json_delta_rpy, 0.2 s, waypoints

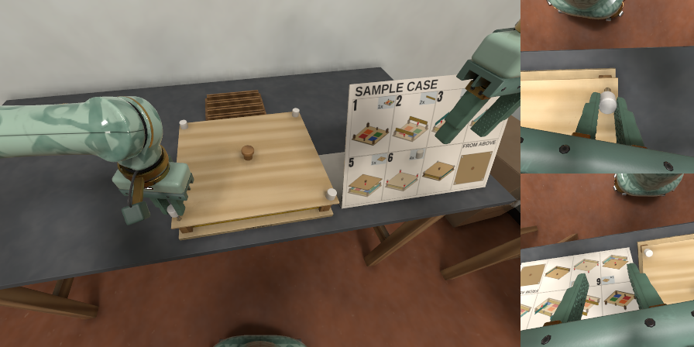R 404 -291 306, -1 -1 -100, -24 97 0, 52. L 385 177 117, -1 0 -100, 9 100 0, 20. Base. Head 0 52. Camera 162 0 516, 62 0 -79, 0 -100 0

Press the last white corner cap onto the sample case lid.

{"right": {"position": {"x": -0.3, "y": 0.2, "z": 0.1}}, "left": {"position": {"x": 0.5, "y": -0.5, "z": -14.0}, "rotation": {"roll": -0.3, "pitch": -0.5, "yaw": 0.0}, "grip": 0.00}, "base": {"forward": -0.4, "left": -0.1, "turn_left": 0.1}, "head": {"pan": 0.2, "tilt": 0.0}}
